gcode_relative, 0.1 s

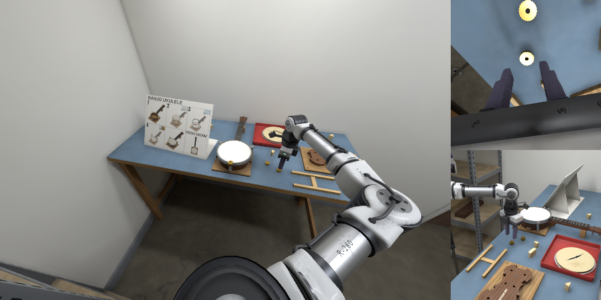R 786 -221 64, -2 0 -100, 91 -42 -1, 40. Base. Camera 254 8 599, 75 7 -66, 9 -100 0

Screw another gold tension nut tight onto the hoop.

G91 G1 X0.1 Y-0.1 Z-0.8 A0.1 B-0.2 C0.4 S39.5
